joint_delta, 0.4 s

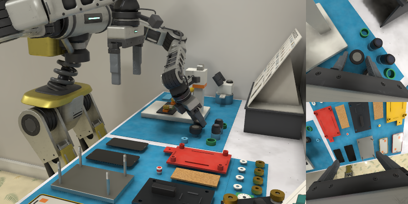R joints 94 68 -77 114 -81 105 -133, 380 -300 1037, 0 0 -100, 0 -100 0, 110. L joints 70 18 -103 91 42 -93 127, 476 121 784, 39 41 -82, 71 -70 -1, 54. Torso joints 401. Base. Camera 723 -1021 1211, -34 89 -30, 93 36 1

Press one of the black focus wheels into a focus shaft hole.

L496502498490495511496483 B500500500
